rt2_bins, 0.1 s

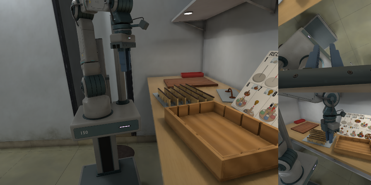R 297 149 244, 0 0 -100, 82 -57 0, 21. Base. Camera 900 85 313, -95 17 -27, 20 98 -6

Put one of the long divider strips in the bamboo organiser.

0 122 138 124 129 129 141 206 128 128 128
